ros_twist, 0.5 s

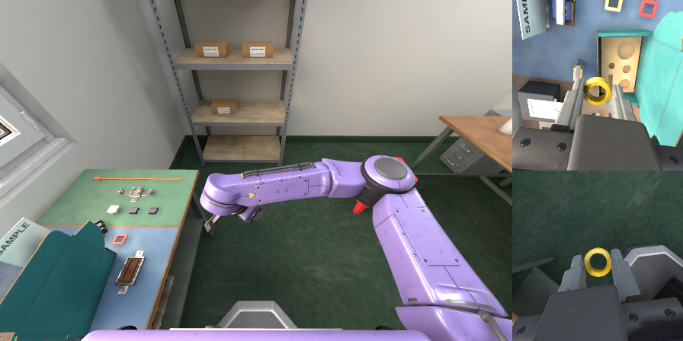R 408 12 905, 31 -30 -90, -67 -74 1, 35. L 261 614 1014, 0 0 -100, -4 -100 0, 35. Base. Head 0 47. Camera 130 1 1394, 68 0 -73, 0 -100 0

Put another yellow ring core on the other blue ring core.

right_twist: {linear: {x: 0.000, y: 0.003, z: -0.001}, angular: {x: 0.01, y: 0.01, z: 0.00}}
right_gripper: {position: 0.000}
left_twist: {linear: {x: 0.000, y: 0.000, z: 0.000}, angular: {x: 0.00, y: 0.00, z: 0.00}}
left_gripper: {position: 0.025}
cmd_vel: {linear: {x: 0.000, y: 0.000}, angular: {z: 0.000}}
head: {pan: 0.00, tilt: 0.00}
